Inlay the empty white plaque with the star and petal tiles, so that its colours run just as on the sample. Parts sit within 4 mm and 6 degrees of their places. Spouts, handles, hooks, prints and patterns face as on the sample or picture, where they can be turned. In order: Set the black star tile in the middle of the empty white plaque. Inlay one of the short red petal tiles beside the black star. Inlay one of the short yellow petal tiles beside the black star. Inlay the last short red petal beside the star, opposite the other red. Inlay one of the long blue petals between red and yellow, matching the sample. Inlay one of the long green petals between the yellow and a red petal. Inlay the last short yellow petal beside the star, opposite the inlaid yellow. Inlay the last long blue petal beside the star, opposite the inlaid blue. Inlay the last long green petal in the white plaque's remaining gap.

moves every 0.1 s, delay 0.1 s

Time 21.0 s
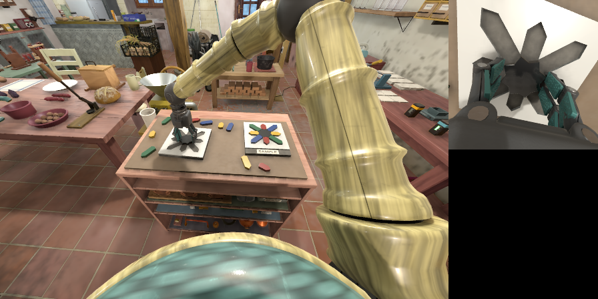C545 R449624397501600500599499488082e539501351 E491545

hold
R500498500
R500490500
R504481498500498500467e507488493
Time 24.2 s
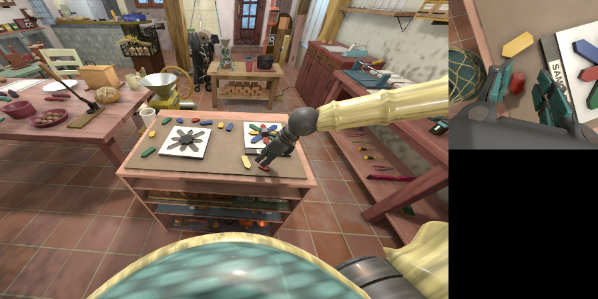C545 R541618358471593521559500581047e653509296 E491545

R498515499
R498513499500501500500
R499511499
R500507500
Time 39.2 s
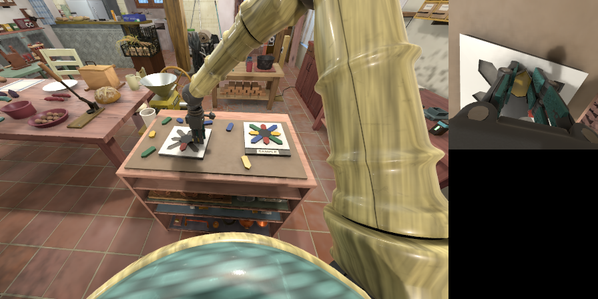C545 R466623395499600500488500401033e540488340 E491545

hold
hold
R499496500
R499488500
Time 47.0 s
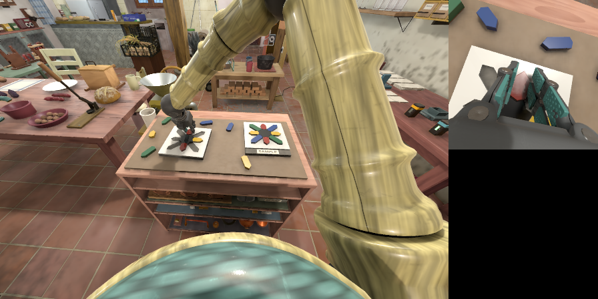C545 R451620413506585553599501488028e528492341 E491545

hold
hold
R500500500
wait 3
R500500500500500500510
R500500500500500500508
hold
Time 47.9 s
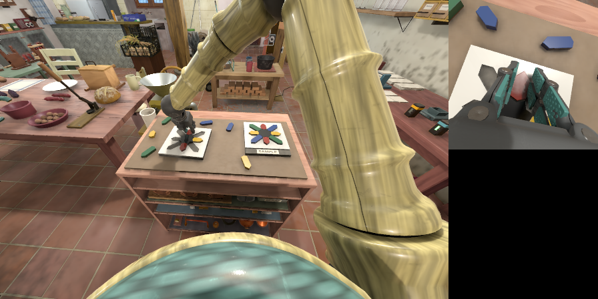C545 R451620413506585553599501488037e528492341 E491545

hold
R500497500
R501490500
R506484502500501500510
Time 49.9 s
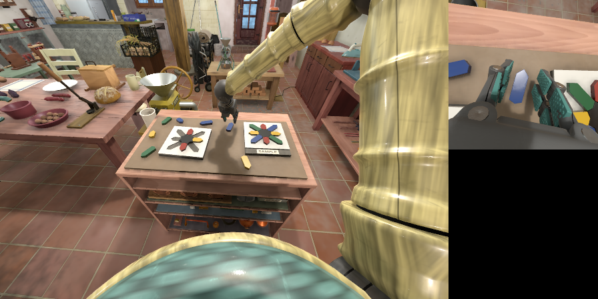C545 R507616432515587548595500470046e567490342 E491545

hold
hold
hold
R499506499
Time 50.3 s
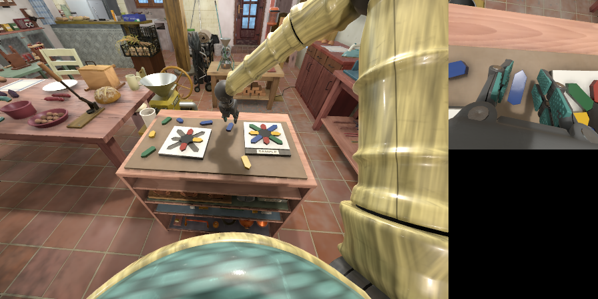C545 R507616432516586548595500469046e566490342 E491545

R499512498
R499515499
R499514500500501501500
R500511500
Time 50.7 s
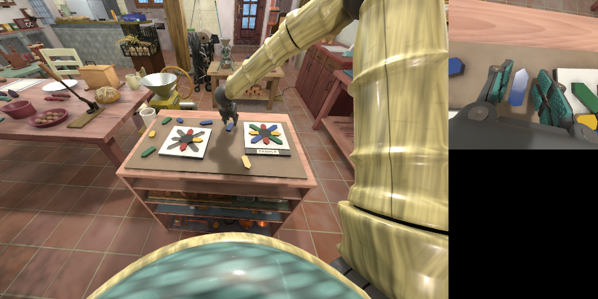C545 R507622432516587548595500469046e565492344 E491545

R500507499500500500500
R500504499
hold
hold
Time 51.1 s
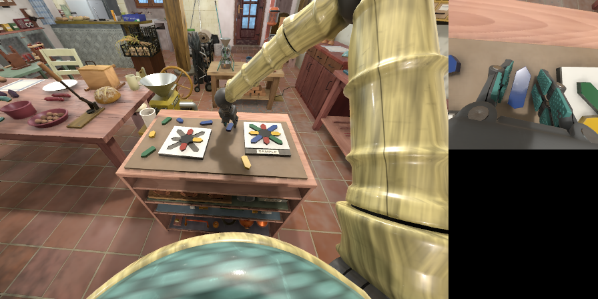C545 R507624432516587548595500469046e564493345 E491545

R500499500500500500460
R500499500500500500460
R500500500500500500460
R500500500500500500468
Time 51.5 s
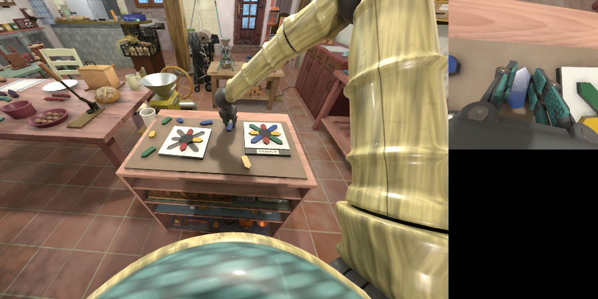C545 R507624432516587548595500469028e564493345 E491545

R499499500
R499492499
R496484498500502500500
R489477494500505500500
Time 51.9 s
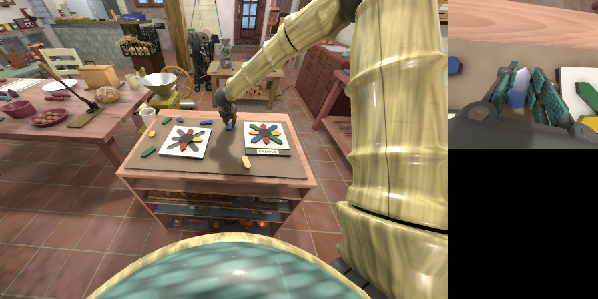C545 R506621432516587547595500468028e565492344 E491545

R479475489500508499500
R468479484500512499500
R460486480500516500500
R457492478500517500500
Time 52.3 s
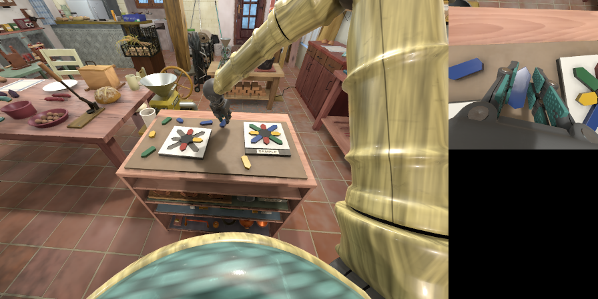C545 R494612425524587544588500452028e553487341 E491545

R457497477500517499500
R457501477500517500500
R459503479500517500500
R463505481500515500500
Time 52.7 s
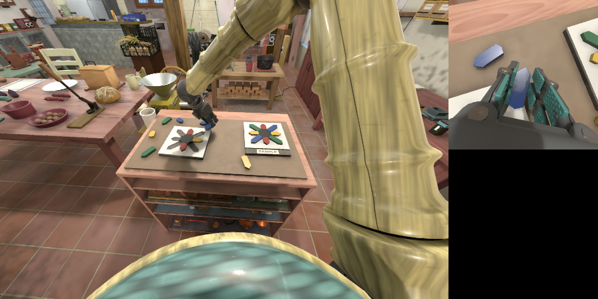C545 R474612414535587535571500429028e534488339 E491545

R470507484500512500500e465507498
R478506488500509500500
R485505492500506500500
R492503496
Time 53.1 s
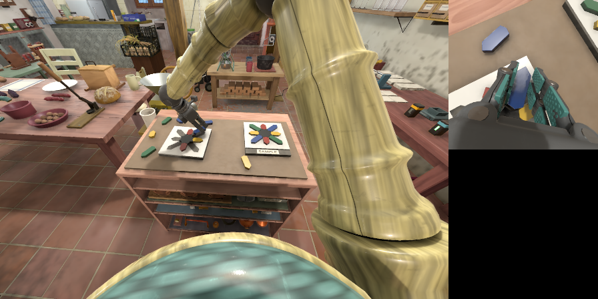C545 R466615410540586531562500422028e522491339 E491545

hold
hold
hold
R500501500
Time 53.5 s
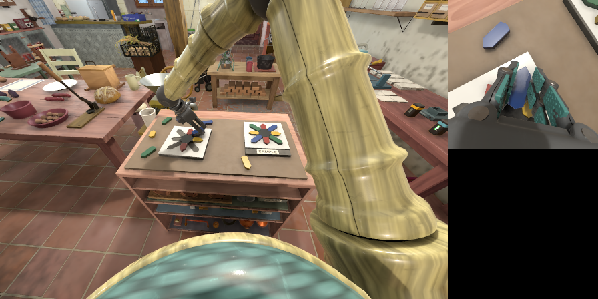C545 R465615410539586531562500421028e521491339 E491545

R499502499
R498504499
R499505499
R500505500
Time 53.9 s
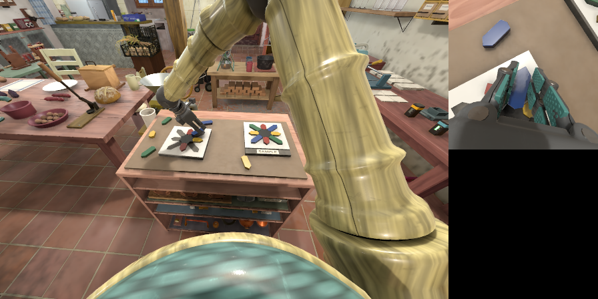C545 R465617409539586531562500421028e521492339 E491545

R500504500
R500504500
R500505499
R500505499
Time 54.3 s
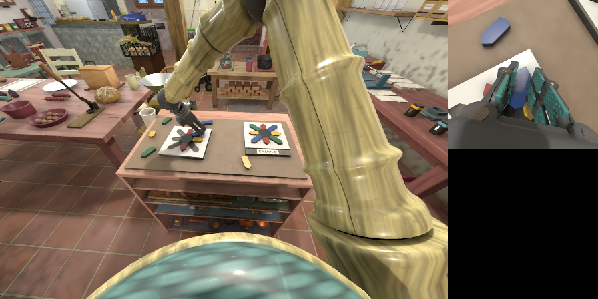C545 R465619409539587531562500421028e520493340 E491545

R500505500
R500504500
hold
hold
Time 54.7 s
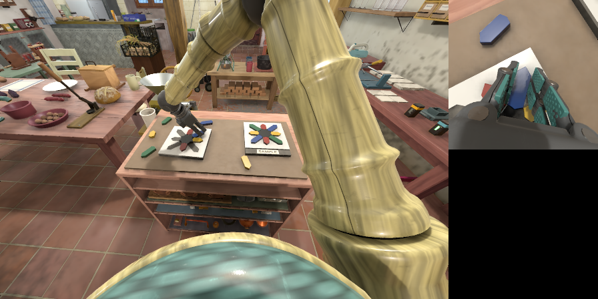C545 R465620409539587531562500422028e520494340 E491545

R500500500
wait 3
R500500500500500500510
R500500500500500500508
hold
hold
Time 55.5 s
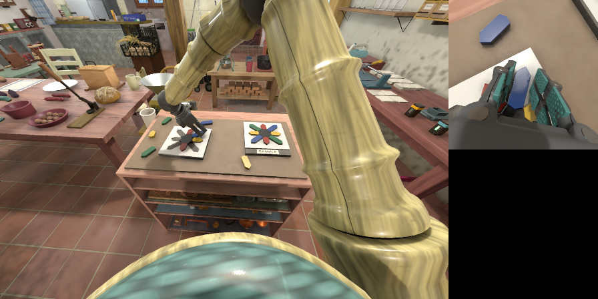C545 R465620409539587531562500421036e520494340 E491545

R499497500
R499489500
R494483504500498500510
R481481512500496500500
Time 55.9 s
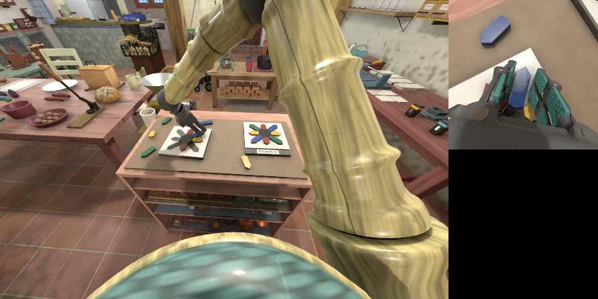C545 R464616410539587531563500422040e520493340 E491545

R469485521500493500500
R460491527501491499500
R456496530501490499500
R455498530501489500500
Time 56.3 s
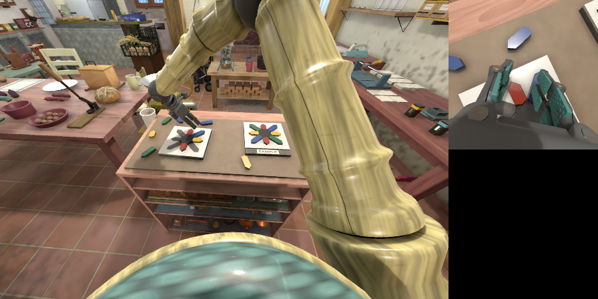C545 R450612419536586535570500429046e513500342 E491545

R455500531501489500500
R455501531501489500500
R455502531501489500500
R455502530502489500500
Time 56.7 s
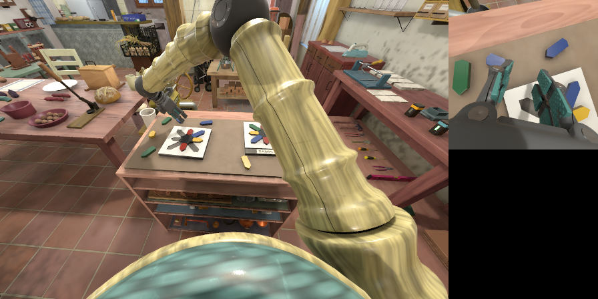C545 R431612432531586540580499441046e502514347 E491545

R457504529502489500500
R462508525502490501500
R469510520501492501500e482536507
R478509515501495500500e489532506
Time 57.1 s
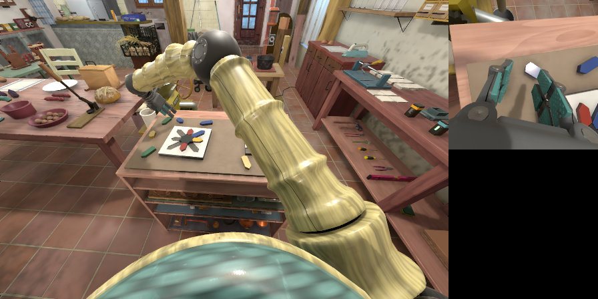C545 R414614443525586545588499453046e492530349 E491545

R487507510501497500500
R494504504
R498500501
hold
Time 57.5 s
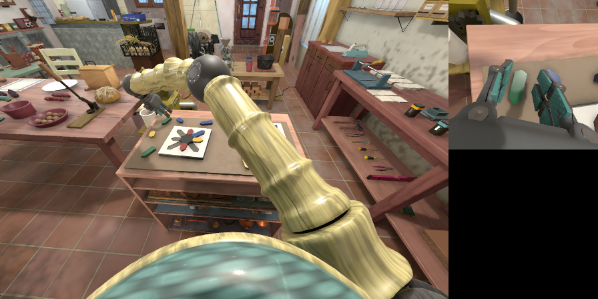C545 R409616446523585546590499456046e489536350 E491545

hold
R500506499501498500500
R499512499501496500500
R499515499
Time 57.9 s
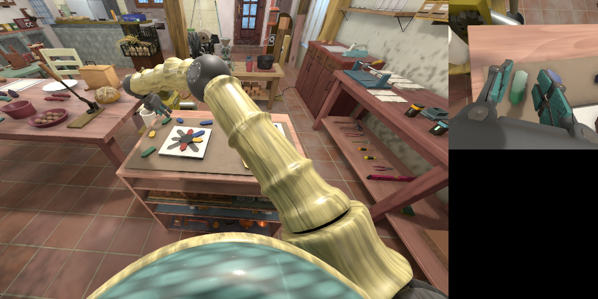C545 R409618446522585548591500458046e490536351 E491545

R500515500
R500512500
R500507500
R500503499
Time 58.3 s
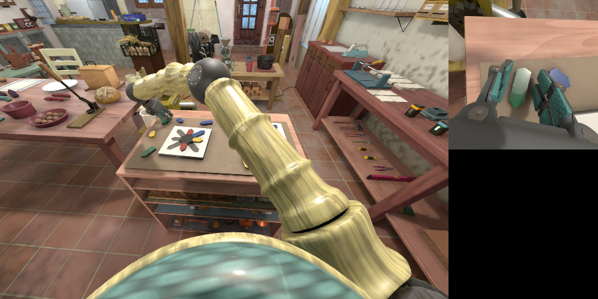C545 R409624446522585548591500459046e489539351 E491545

hold
hold
R500499500500500500460
R500500500500500500460
